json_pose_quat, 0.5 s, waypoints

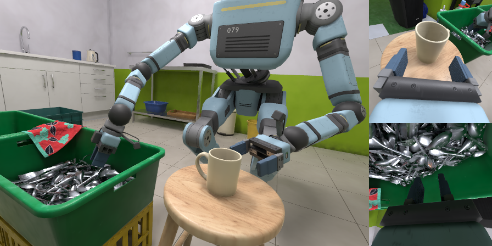R 690 -339 429, 38 -22 -90, 50 86 0, 34. L 591 125 521, 75 -61 -25, -63 -78 0, 94. Camera 1061 172 710, -87 -44 -23, -46 88 6
{"right": {"position": [0.690, -0.339, 0.429], "rotation": [0.218, 0.253, 0.941, -0.060], "gripper": 0.034}, "left": {"position": [0.591, 0.125, 0.521], "rotation": [0.204, 0.745, -0.266, 0.577], "gripper": 0.094}}

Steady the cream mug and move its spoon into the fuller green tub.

{"right": {"position": [0.657, -0.320, 0.512], "rotation": [0.217, 0.253, 0.941, -0.061]}, "left": {"position": [0.542, 0.167, 0.549], "rotation": [0.185, 0.781, -0.281, 0.527]}}
